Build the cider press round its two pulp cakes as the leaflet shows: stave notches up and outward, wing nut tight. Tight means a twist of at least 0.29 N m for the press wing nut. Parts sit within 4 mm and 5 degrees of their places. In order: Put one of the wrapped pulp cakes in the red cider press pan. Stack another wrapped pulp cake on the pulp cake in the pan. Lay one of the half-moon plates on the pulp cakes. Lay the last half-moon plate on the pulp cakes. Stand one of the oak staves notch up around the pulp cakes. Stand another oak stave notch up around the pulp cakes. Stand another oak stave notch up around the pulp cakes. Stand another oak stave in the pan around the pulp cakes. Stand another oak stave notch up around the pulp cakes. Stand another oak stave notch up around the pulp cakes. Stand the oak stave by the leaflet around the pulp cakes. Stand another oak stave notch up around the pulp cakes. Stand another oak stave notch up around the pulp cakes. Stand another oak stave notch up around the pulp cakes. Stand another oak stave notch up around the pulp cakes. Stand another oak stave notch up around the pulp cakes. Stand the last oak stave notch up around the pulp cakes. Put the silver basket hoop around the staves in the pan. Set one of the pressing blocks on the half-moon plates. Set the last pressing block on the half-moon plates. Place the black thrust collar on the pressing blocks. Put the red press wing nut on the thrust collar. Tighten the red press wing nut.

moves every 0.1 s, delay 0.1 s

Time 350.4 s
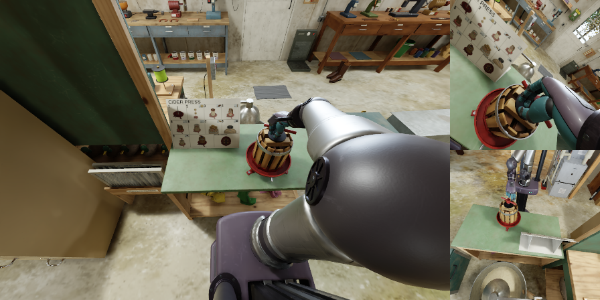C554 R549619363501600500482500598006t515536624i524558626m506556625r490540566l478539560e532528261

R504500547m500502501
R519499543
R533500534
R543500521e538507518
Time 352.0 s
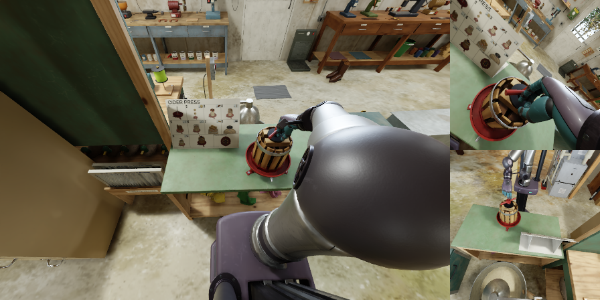C553 R557619357501600501483499598002t514536625i524557626m505547621r490540566l478539560e526529263

R471504541m501514505
R489500547m500505502
R507497547m500502501
R521498543
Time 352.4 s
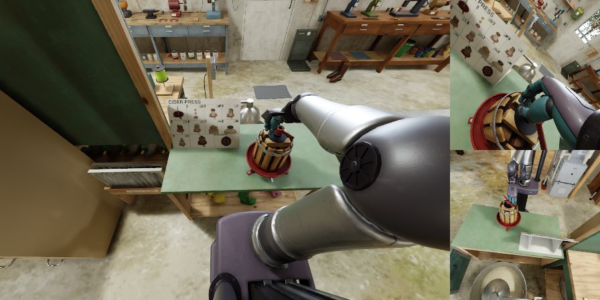C554 R548620369500600500482500598007t515536625i524557626m506558626r490540566l478539560e538528264

R534501533m500500499
R543502520m500500499
R547501502
R546500485
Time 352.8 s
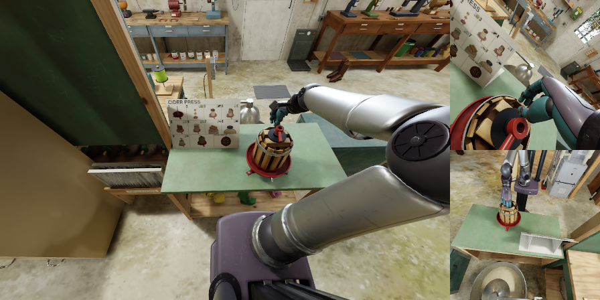C554 R557620379500600500482500598007t517536625i524557626m506558625r490540566l478539560e557531272

R538500470
R526500459t498499500
R510500452t498499500
R494500451t498498500e435488480
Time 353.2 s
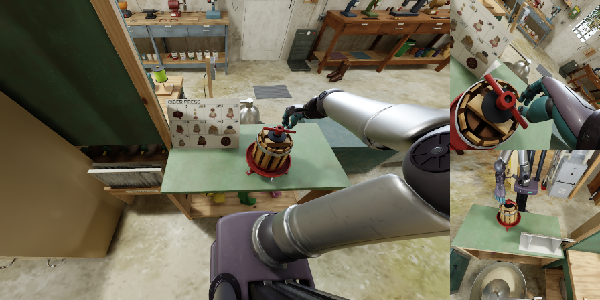C554 R569620370500600501482499598005t515538624i524557626m506558625r490540566l478539560e559532267

R477502457e405490497
R465503468e396497508
R455502484e415503507
R451501499t501500500e450505498
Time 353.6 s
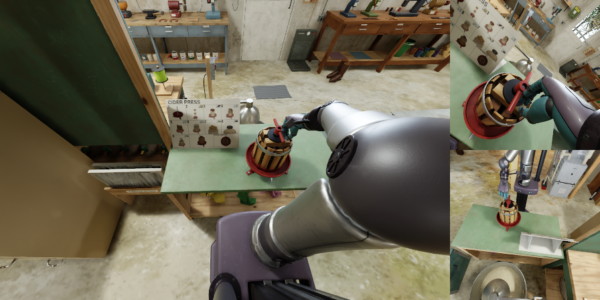C554 R562621357501600501483500598004t514536624i524557626m505554623r490540566l478539560e527529265

R451501514m501504502e494501494
R456503528m501512506e536497496
R472503539m502515507e576496502
R488500544m501505502e592500512
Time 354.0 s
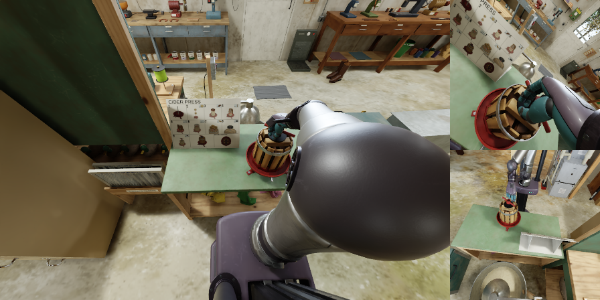C554 R550621362501600500482500598006t514536624i524557626m506557625r490540566l478539560e526529263

R505497545m500499499
R518498544
R532501535
R542503522
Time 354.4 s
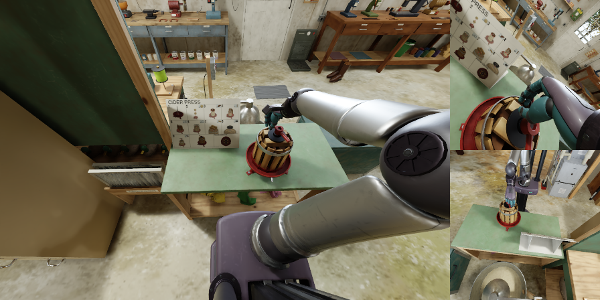C554 R550621375500600500482500598006t515536624i524557626m506557625r490540566l478539560e552530268

R547502504
R547501488
R540500473
R529500461
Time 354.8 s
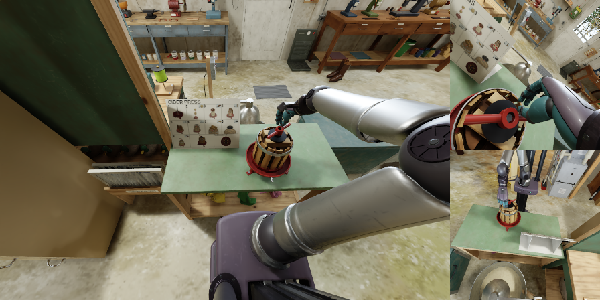C554 R564622377500600500482500598005t516537624i524557626m506558625r490540566l478539560e562533271

R513499455e480494466
R499499453t499498501e463491469
R488500459e440488483
R482503467498500500500t500497501e415489506
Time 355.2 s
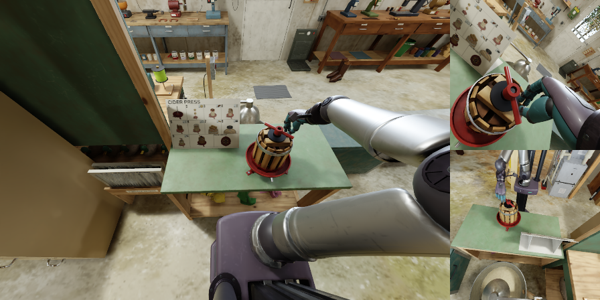C554 R569621364500600501482499598005t514537624i524557626m506558625r490540566l478539560e558531262

R481503478499500500500e400494526
R482503487e415501527
R485500493t501501500i500499499e442504518
R490499496
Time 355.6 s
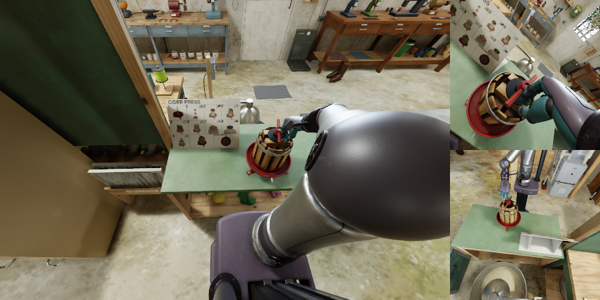C554 R564622357501600500482501598007t514535625i524558626m506557625r490540566l478539560e531528265

hold
hold
Rm501502501
hold
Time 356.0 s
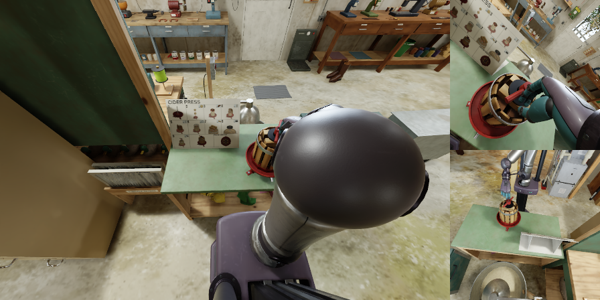C554 R562622356501600500482500598005t515536625i524557625m506555624r490540566l478539560e522529268

Rm501503502
R494500500m501504502
R488500499e493501496
R482500499m501504501e491501493
R478500501e493501491
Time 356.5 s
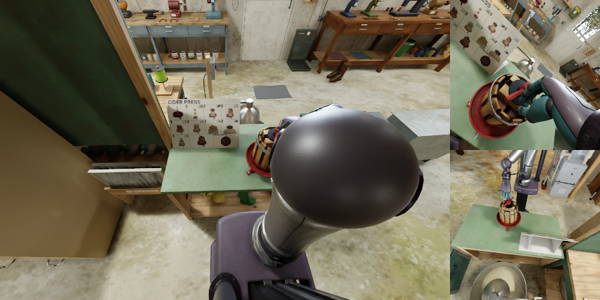C554 R561622356501600500483500598005t515536625i524557625m506555625r490540566l478539560e521530268

R476501504500499500500m501508503e498500491
R478501507m501510504e504499491
R482502507m502513504e508498493
Rm501510503
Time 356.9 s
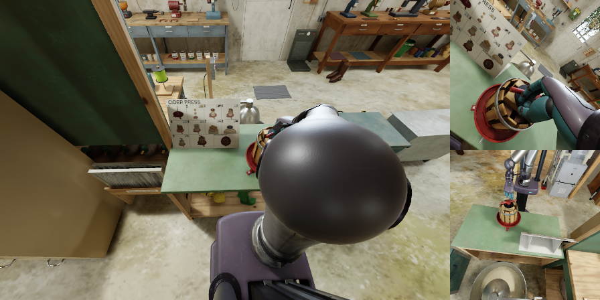C553 R554622357501600501482499598004t515536625i524557625m506554625r490540566l478539560e520530265

R494501503m501512504
Ri500501501m502513504
Rm502514504
Rm502515505
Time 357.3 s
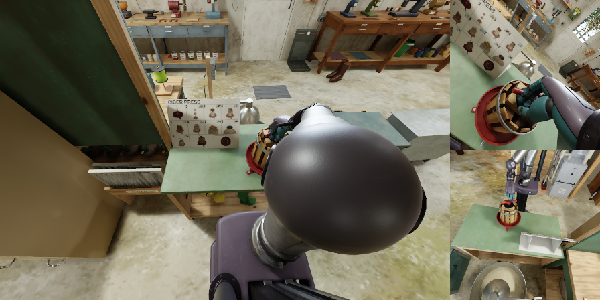C553 R553622357501600501483499598003t515536625i524557625m506553623r490540566l478539560e519530264

Rm502516505
Rm502517505
Rm502518505
hold
Rm502519506
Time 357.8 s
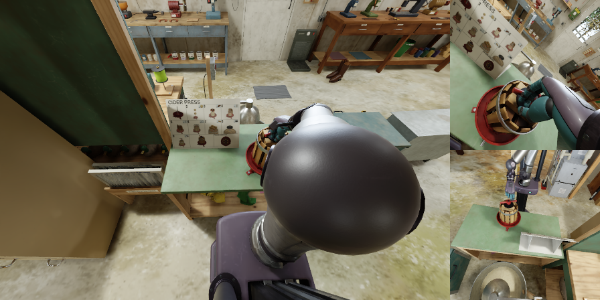C553 R553622357501600501483499599004t515536625i524557626m506554624r490540566l478539560e519530264

hold
R497501503m503520506
R499498502
R502492500m503520505e502500497
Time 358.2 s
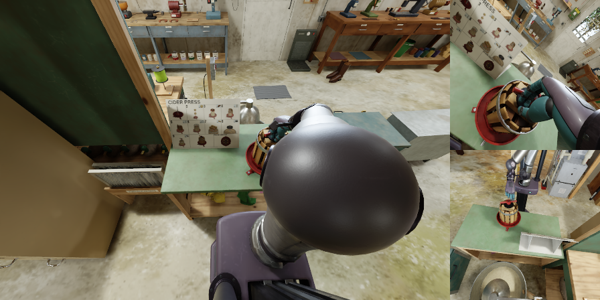C553 R553622357501600501483499599005t515536625i524557626m506555625r490540566l478539560e519530264

R504482500m503520505e498501494
R506472498t500494500i500506500m502524503e495502491
R513466489t500482500i500518500m502529497e489503488
R519464476t500474500i500522500m499524495e484504485
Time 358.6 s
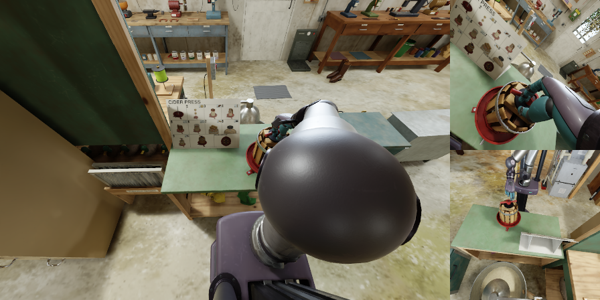C554 R554616356501600501482499598020t515534625i524560626m509577629r490540566l478539560e517530261

R527473460i500521500m497506497e481506485
R532485449m497494499
R534494445e487505489
R532498448m500495500e495502488
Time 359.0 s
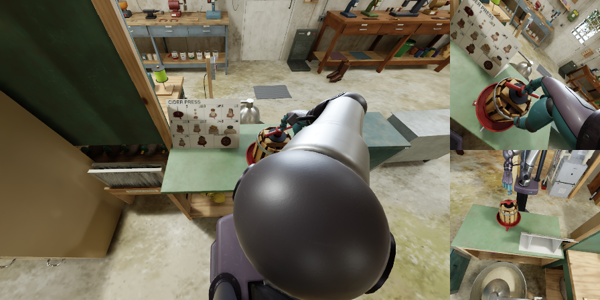C554 R562608345501600501482499598060t515510625i524584626m506587625r490540566l478539560e511532257

R525500458e502500488
R519501469e504500490
R512501481e504500494
hold
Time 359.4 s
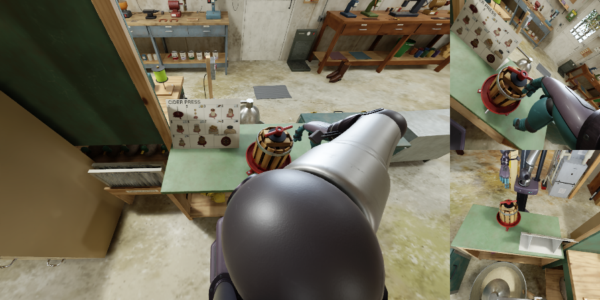C554 R570607332500600501482499598060t515509625i524584626m507584625r490540566l478539560e511533254

hold
hold
hold
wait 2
R500500501
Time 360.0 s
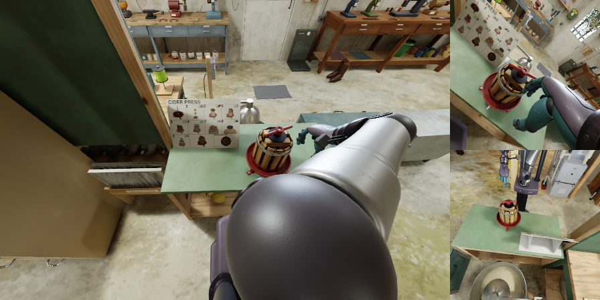C554 R571607330501600500482500598060t515509625i524584626m507584625r490540566l478539560e512533253

hold
hold
R501500500
hold
hold
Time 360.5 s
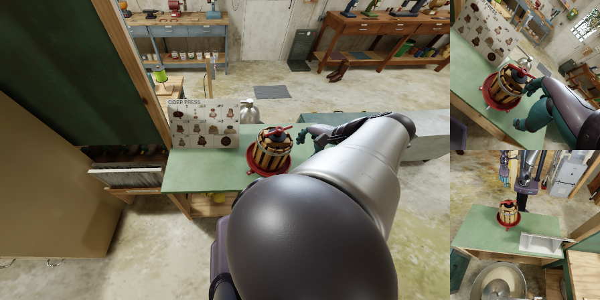C554 R571608331501600500482500598060t515509625i524584626m507584625r490540566l478539560e512532253

hold
hold
hold
hold
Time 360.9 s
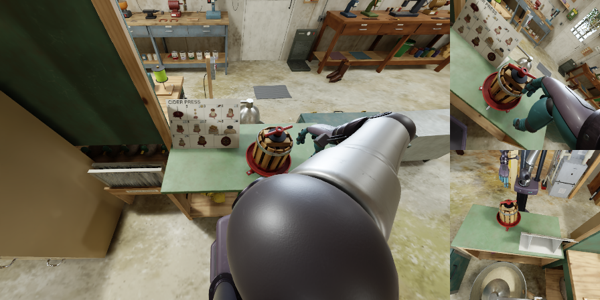C554 R571608331501600500482500598060t515509625i524584626m507584625r490540566l478539560e512532253

hold
hold
hold
hold
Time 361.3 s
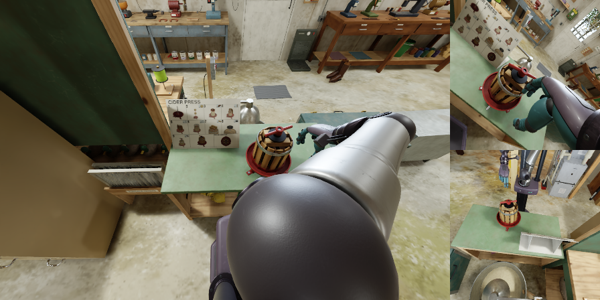C554 R571608331501600500482500598060t515509625i524584626m507584625r490540566l478539560e512532253

done
